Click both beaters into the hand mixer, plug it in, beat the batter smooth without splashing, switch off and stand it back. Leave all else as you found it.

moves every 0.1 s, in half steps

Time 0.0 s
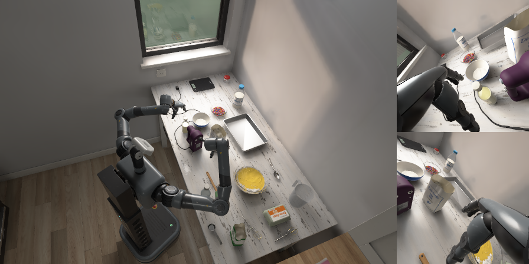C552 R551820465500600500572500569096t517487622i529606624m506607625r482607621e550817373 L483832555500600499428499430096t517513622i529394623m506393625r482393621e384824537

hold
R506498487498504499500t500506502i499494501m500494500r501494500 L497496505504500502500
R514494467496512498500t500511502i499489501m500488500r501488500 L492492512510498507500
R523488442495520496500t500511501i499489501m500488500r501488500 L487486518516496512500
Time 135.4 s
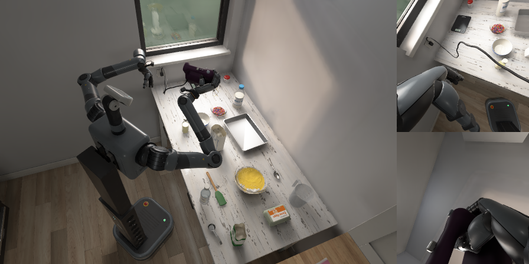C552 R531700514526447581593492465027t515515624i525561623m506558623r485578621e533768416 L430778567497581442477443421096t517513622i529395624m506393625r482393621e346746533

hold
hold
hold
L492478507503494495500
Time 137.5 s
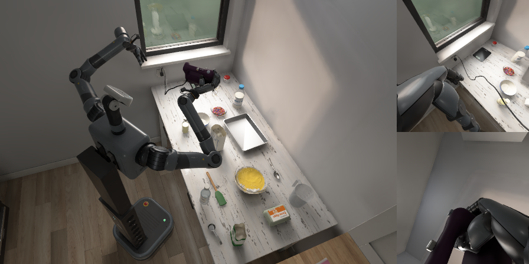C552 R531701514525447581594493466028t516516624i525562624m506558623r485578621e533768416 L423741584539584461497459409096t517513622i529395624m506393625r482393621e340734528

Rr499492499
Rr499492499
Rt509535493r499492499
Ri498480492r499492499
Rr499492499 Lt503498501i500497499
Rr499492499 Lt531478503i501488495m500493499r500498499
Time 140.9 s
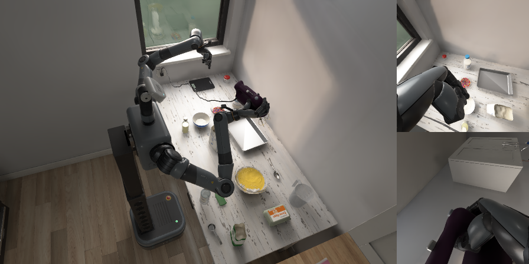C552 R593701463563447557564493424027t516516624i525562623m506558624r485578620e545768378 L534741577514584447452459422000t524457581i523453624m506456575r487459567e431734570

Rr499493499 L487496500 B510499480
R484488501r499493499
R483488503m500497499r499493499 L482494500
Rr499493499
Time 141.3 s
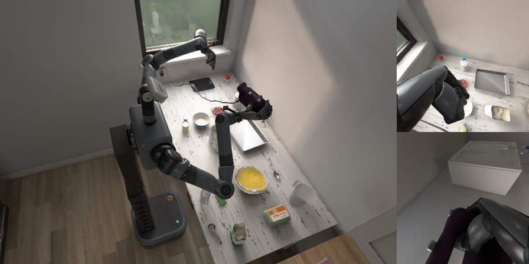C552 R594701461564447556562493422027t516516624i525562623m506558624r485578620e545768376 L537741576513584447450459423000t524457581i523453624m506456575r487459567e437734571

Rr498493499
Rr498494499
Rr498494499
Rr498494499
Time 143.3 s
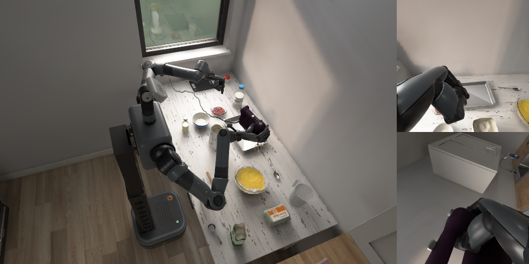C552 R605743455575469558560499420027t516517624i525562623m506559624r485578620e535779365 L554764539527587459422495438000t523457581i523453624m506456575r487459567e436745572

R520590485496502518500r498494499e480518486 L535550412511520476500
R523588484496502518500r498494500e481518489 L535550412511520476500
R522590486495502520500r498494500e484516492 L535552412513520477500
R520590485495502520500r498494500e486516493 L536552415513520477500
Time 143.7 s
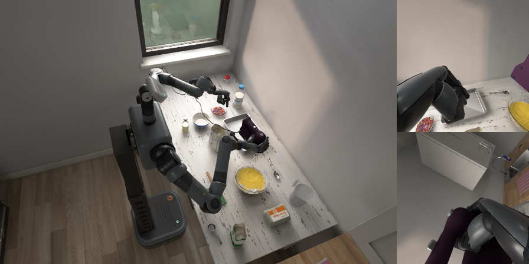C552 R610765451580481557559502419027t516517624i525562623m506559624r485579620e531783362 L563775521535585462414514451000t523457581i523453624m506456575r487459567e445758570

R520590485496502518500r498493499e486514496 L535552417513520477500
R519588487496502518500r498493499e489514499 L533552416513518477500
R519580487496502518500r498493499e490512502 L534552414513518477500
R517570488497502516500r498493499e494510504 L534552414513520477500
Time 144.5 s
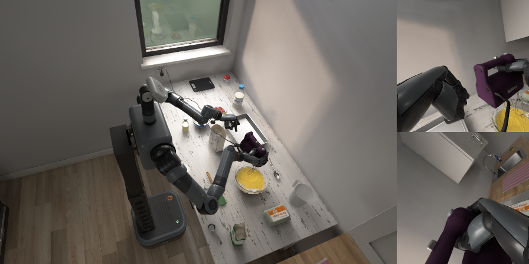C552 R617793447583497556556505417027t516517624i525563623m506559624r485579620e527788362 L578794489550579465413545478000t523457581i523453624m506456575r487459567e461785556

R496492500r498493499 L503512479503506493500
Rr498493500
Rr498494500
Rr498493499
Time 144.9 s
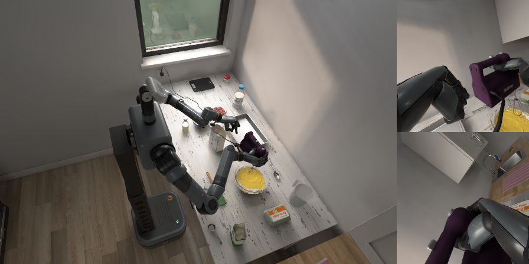C552 R617793448583498556556505417027t516517624i525563623m506559624r484579621e528788362 L578796487551579464414547480000t523457581i523453624m506456575r487459567e462787554

Rr498493499
Rr498493499
R495492497r498493499
Rr498493499 L497496501
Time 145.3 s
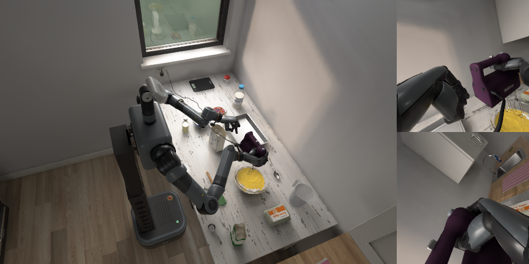C552 R617793447583498556556505417027t516517624i525563623m506559624r485579620e527787362 L578796487551578464414547480000t523457581i523453624m506456575r487459567e462787554

Rr498493499
Rr498493499
Rr498494499
Rr498494499
R496504498503498504500r498494500
R497524496503496504500r498494500
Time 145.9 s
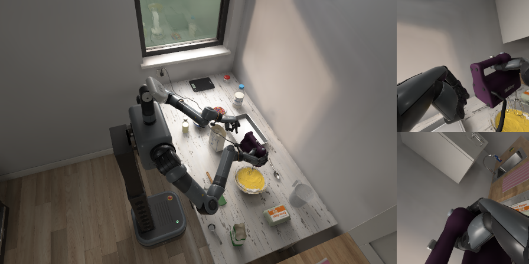C552 R617793447583497556556505418027t516517624i525563623m506559624r484579620e527788362 L578795487551578464414547480000t523457581i523453624m506456575r487459567e462787554

R496546494504494506500r498494500
R497560492504492506500r498493499
R498564495503492504500r498493499e488512501
R497562496r498493499e492512507
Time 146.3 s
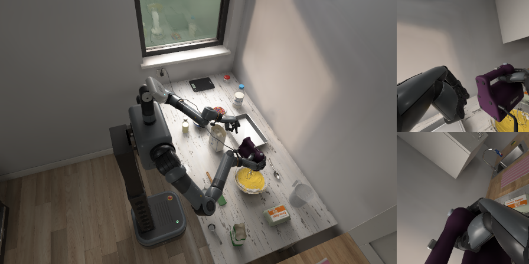C552 R617806446580498560560506420027t516517624i525563623m506559624r484580620e524790362 L578795487551578464414547480000t523457581i523453624m506456575r487459567e462787554

R496556498r497493499e494516513 L506498492501502498500
R496556498r497494499e493518514 L523500475502510496500
R498548499r497494500e493514514 L542500453503518493500
R498536499r497494500e497510512 L558500437505524489500
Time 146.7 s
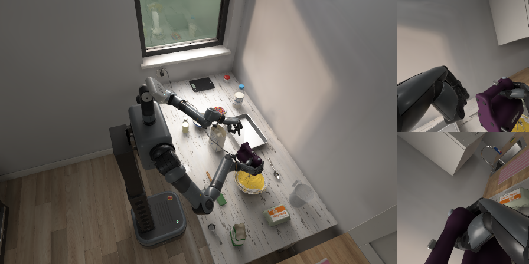C552 R617819446579497561561505421027t516517624i525563623m506559624r484580620e522794365 L584796482550578462414549487000t523457581i523453624m506456575r487459567e468787551

R498522499r497494500e498506508 L561502431503524488500
R497514496r497493499e500504504 L554508437502520490500
R497508496r497493499e501502503 L540514448503516493500
R496508500r497493499e500502504 L525520461503510495500
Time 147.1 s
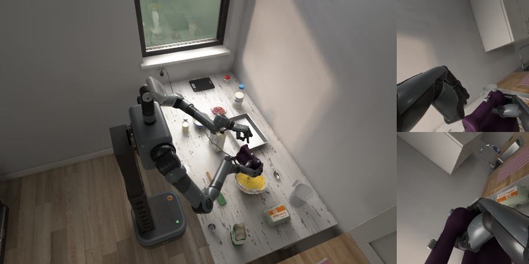C552 R617824446580498561561505421027t516517624i525563623m506559624r484580620e522796366 L596798469549576457417555502000t523457581i523453624m506456575r487459567e480787543

R495506502r497494500e500502504 L515524472500506496500
Rr497494500e502500501 L508530477
Rr497494500 L505526485
Rr497493499 L502512492
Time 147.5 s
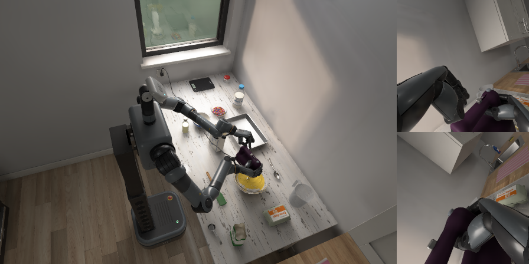C552 R617825446580498561561505421027t516517624i525563623m506559624r484580621e522796367 L599803464549575455418557504000t523457581i523453624m506456575r487459567e482791537

Rr497493499
Rr497493499
Rr497494500
Rr497494500
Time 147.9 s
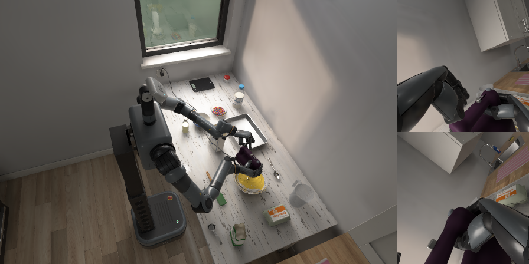C552 R617825446580498561561505421027t516517624i525563623m506559624r484580620e522796367 L600804464549575455418557504000t523457581i523453624m506456575r487459567e482791537

Rr497494500
R498496499r497493499
R498500499r497493499
R498502499r497493499
Rr497494500
Rr497494500
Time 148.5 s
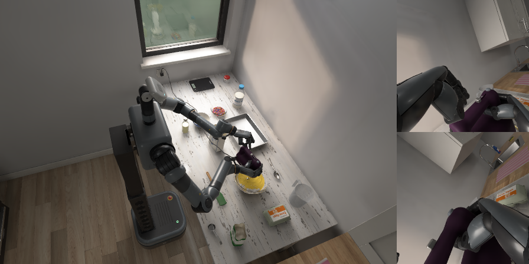C552 R617825446580498561561505421027t517517624i525563623m506559624r484580620e522796367 L599804464550575455418557504000t523457581i523453624m506456575r487459567e482791537

Rr497494500
Rr497494499
Rr497494499 L499502497
R498498499r497494499 L500514496
R498496499r497494500 L501524494500498500500
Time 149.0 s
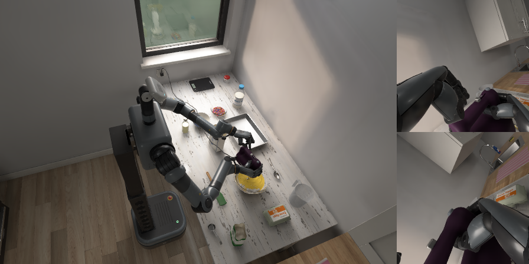C552 R617826446580498561561505421027t517517624i525563623m506559624r484580620e522796367 L600805463550575455418557504000t523457581i523453624m506456575r487459567e482792536

Rr497494500 L502526492
Rt508534492r497494500 L502522490500498500500
Rr497494500 L503514488
Rr497494500 L504508486
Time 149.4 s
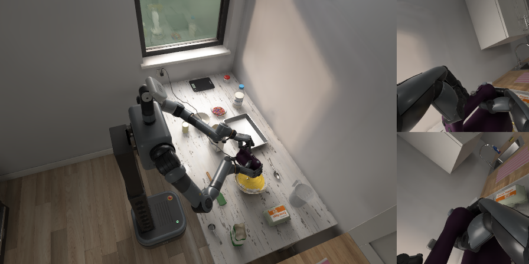C552 R617825446580498561561505421027t517517624i525563623m506559624r484580621e522796367 L601810461550575456418557502000t523457581i523453624m506456575r487459567e481795531

Rr497493499 L506502487
Rr497493499 L506500487
Rr497493499 L506498487i500498501
R497496501r497494500 L504500486
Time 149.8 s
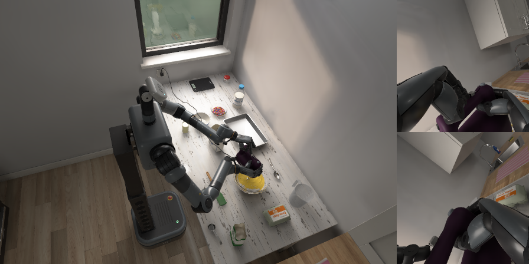C552 R617825446580498561561505421027t517518624i525563623m506559624r484580620e522796367 L602810459550575456418557502000t523457581i523454623m506456575r487459567e483796529

Rr497494500 L502500490
Rr497494500
Rr497494500 Li500501500
Rr497494499
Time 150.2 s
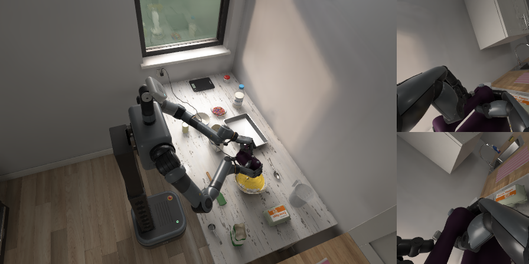C552 R617825446580498561561506421027t517518624i525563623m506559624r484580621e522796367 L603811458550575456418557502000t523456581i524452624m506456575r487459567e483796527

Rr497494499
Rr497494499
Rr497494500
Rr497494500 L498500499
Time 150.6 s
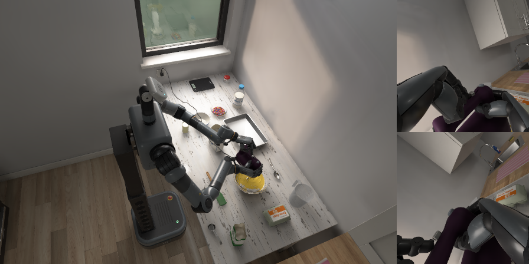C552 R617825446580498561561505421027t517518624i525563623m506559624r484580620e522796367 L603811458550575456418557502000t523456580i523453624m506456575r487459567e483796527

Rr497494500
Rr497494500
Rr497494500
Rr497493499 Li500501500
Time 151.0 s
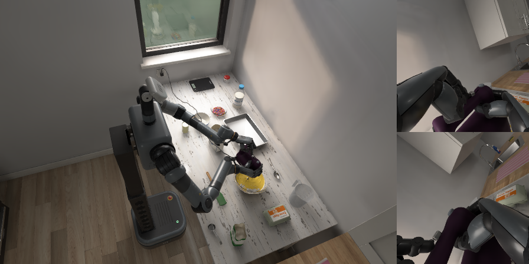C552 R617825446580498561561505421027t517518624i525563623m506559624r484581621e522796367 L603811458550575456418557502000t523456580i523453624m506456575r487459567e483796527

Rr497493499
Rr497493499
Rr497494500
Rr497494500
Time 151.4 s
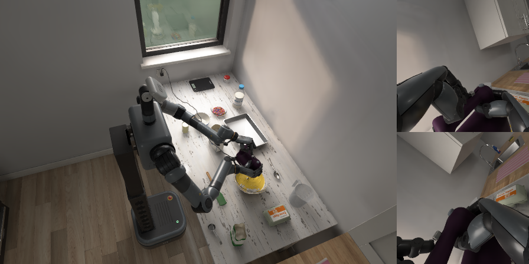C552 R617825446580498561561505421027t517518624i525563623m506559624r484580620e522796367 L603811458550575456418557502000t523456580i523453624m506456575r487459567e483796527

Rr497494500
Rr497494500
Rt508534492r497493500
Rr497493500
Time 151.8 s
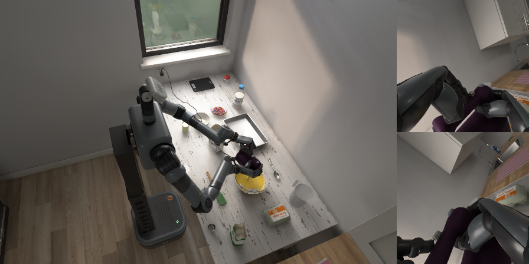C552 R617825446580498561561505421027t517518624i525563623m506559624r484581621e522796367 L603811458550575456418557502000t523456581i523453624m506456575r487459567e483796527

Rr497493499
Rr497493499
Rr497493499
Rr497494500
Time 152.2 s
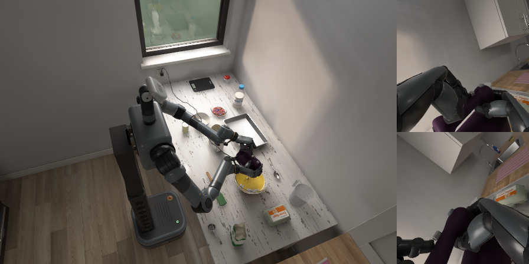C552 R617825446580498561561505421027t516518624i525563623m506559624r484580620e522796367 L603811458550575456418557502000t523456581i523453624m506456575r487459567e483796527

Rr497494500
Rr497494500
Rr497493500
Rr497493500 Li500499500
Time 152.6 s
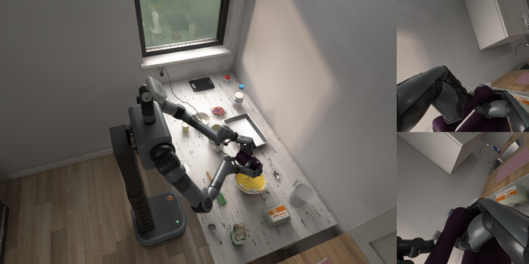C552 R617825446580498561561505421027t516518624i525563623m506559624r484581621e522796367 L603811458550575456418557502000t523456581i523453624m506456575r487459567e483796527

Rr497493499 Li500499500
Rr497493499 Li500499500
Rr497493499
Rr497494500
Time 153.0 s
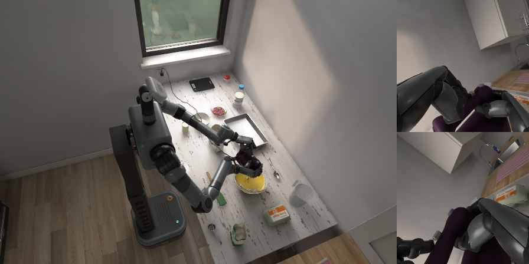C552 R617825446580498561561505421027t516518624i525563623m506559624r484580620e522796367 L603811458550575456418557502000t523457581i523453624m506456575r487459567e483796527

Rr497494500
Rr497494500 Li500498501
Rr497494500
Rr497493500
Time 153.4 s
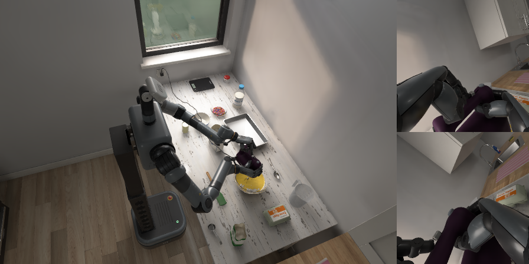C552 R617825446580498561561505421027t516518624i525563623m506559624r484581621e522796367 L603811458550575456418557502000t523456581i524453624m506456575r487459567e483796527

Rr497493500 Li500499500
Rr497493499
Rr497493499 L498498499
Rr497493499 L493482506
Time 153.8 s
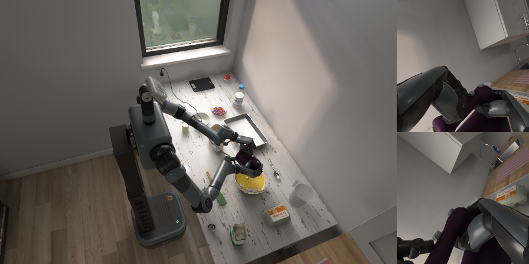C552 R617825446580498561561505421027t516518624i525563623m506559624r484580621e522796367 L603811458550575456418557502000t523456581i523453624m506456575r487459567e483796527

Rr497494500 L484462515
Rr497494500 L472452531508498502500e497464558
R498496499r497494500 L459452549517496501500e492452574
R506496496r497494500 L452466559525494503500
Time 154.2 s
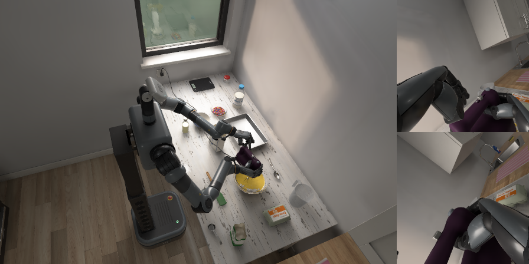C552 R617825446579498561561505421027t516518624i525563623m506559624r484581621e522796367 L597802464550577461417556505000t523457581i523453624m506456575r487459567e482789539

R516496490r497494500 L449484562531494506500
R519496493r497493500 L450500558534492507500
R517496506r497493499 L452512555537492506500
R512494517r497493499 L453530549537494506500e479472536
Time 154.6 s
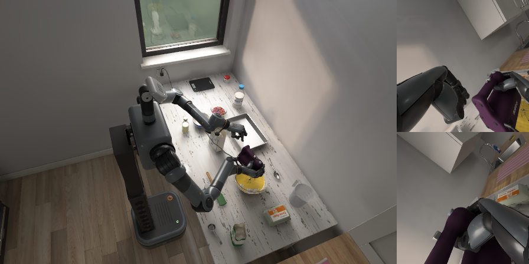C552 R620825445579498561561506421027t516518624i525563623m506559624r484581621e523796368 L588801477549585481415551512000t523457581i523453624m506456575r487459567e477781550

R509492524r497493500 L454544547535492505500e478482527
R499490530r497494500 L454558542535492505500
R489490532r497494500 L454568538534492507500
R477492529r497493500 L458566533532494506500
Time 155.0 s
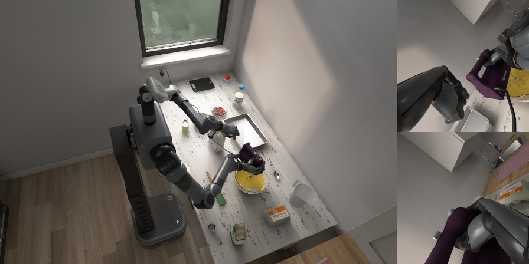C552 R621825452580498561561505421027t516518624i525563623m506559624r484581621e524797373 L577815489545589510412542520000t523457581i523453624m506456575r487459567e472780554

R467492524r497493500 L460560528531494506500
R455494516r497493500e492504498 L467546522524494505500
R447494508r497493499e487504490 L477534516516496503500
R457494489r497493499e485502475 L487518509508498502500
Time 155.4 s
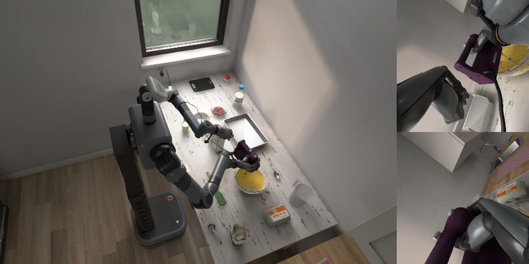C552 R613825456580498560560505421027t516518624i525563623m506559624r484581621e522798373 L571825495541587527410536524000t523457581i523453624m506456575r487459567e469782554

R471494467r497493499e485496462 L493506501
R487496452r497494500e489490457 L496500498502500501500
R496496452r497494500e491488463
R504496458r497494500e495486469
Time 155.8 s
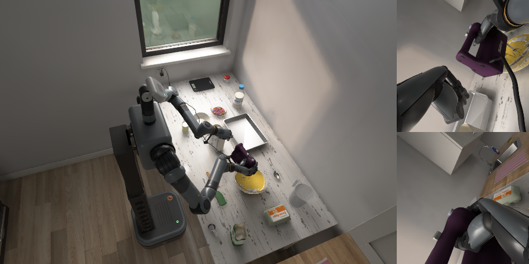C552 R609825449580498561561505421027t516518624i525563623m506559624r484581620e519797365 L570826495541587529409535524000t523457581i523453624m506456575r487459567e469783554

R508494464r497493500e498486477
R512494470r497493500e502486481
R517494473r497493500e505488485
R524494472r497493500e507488490
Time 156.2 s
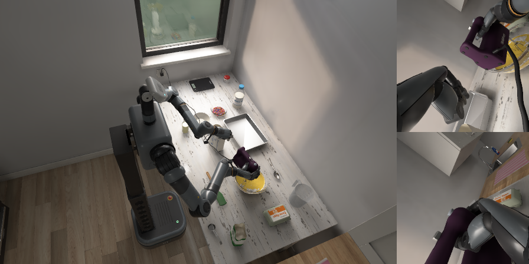C552 R612824440580498561561505421027t516518624i525563623m506559624r484581621e519795361 L570827495541587529409535524000t523457581i523453624m506456575r487459567e469783554

R532496475r497493499e509488495
R540496481r497493499e514490502
R545496488r497493500e520492509
R537494511r497494500e520498523
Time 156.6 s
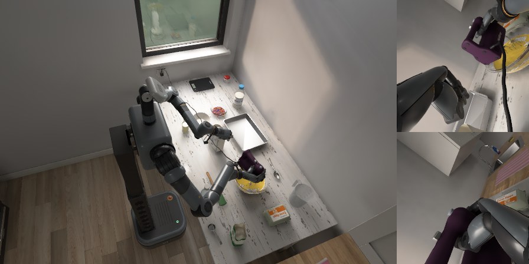C552 R621825436580497561561506421027t516518624i525563623m506559624r484580620e521793362 L570826495541587529409534524000t523457581i523453624m506456575r487459567e469783554

R523494535r497494500e521504534
R508494548r497493500e518506537
R499494544r497493500e512508532
R491494538r497493500e508506526
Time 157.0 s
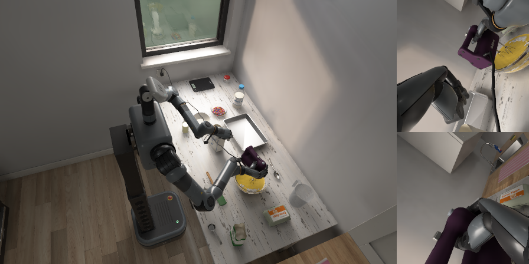C552 R625824445580497560561505421027t516518624i525563623m506559624r484581621e525795369 L571826495541587529409535524000t523457581i523453624m506456575r487459567e469782554

R485494533r497493499e505506518
R480494528r497493499e502506514
R478494527r497493500e501506512
R472494527r497494500e496508509
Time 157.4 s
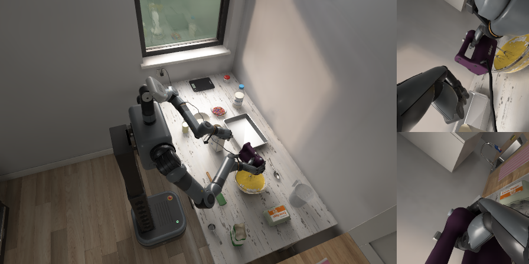C552 R622825452580498560560505420027t516518624i525563623m506559624r484581620e525796373 L570826495541587529409534524000t523457581i523453624m506456575r487459567e469782554

R464494525m500496498r497494500e493510506
R454496518r497493500e488508497
R449496509r497493500e485508489
R455494488r497493500e485502475
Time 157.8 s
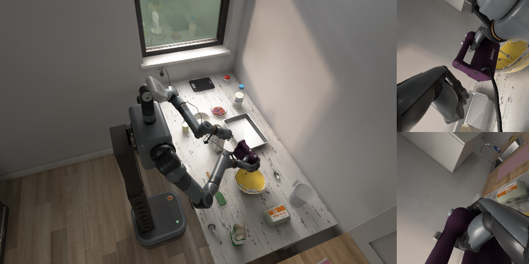C552 R613825456580498560560505421027t516518624i525563623m506559624r484581621e522798373 L570826495541587529409535524000t523457581i523453624m506456575r487459567e469782554

R470494464r497493499e486494460
R485496451r497493499e487490456
R495496454r497493499e491488463
R503496460r497494500e496486471
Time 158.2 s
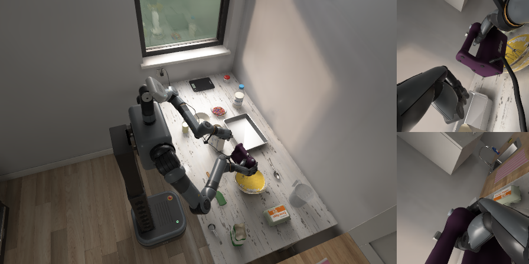C552 R609824448580498561561505421027t516518624i525563623m506559624r484581620e519797365 L570826495541587529409535524000t523457581i523453624m506456575r487459567e469783554

R510496465r497494500e498486477
R513496468r497494500e502488481
R515494472r497494500e503488484
R511494481r497494500e504492491
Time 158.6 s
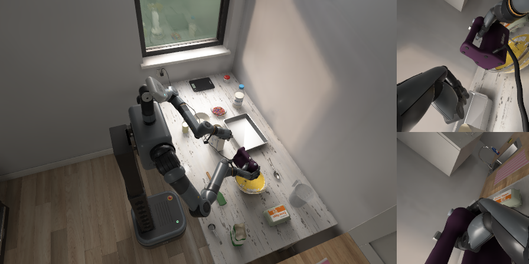C552 R612825441579498561561505421027t516518624i525563623m506559624r484581620e519795361 L570827495541587529409535524000t523457581i523453624m506456575r487459567e469783554

Rr497493500e504496497
R498496499r497493500
Rr497493500
Rr497493500
